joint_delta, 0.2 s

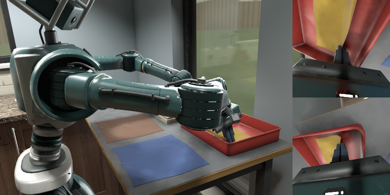R joints 83 49 -92 97 -112 70 -38, 549 -238 28, 34 0 -94, -94 -1 -34, 2. L joints 89 2 -102 74 72 -73 -12, 546 -50 28, 35 1 -94, -94 -2 -35, 2. Torso joints 420. Base. Camera 10 -812 406, 36 89 -27, 92 -39 -6

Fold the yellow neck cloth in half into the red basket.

R500500500500500500500526 L500500500500500500500524
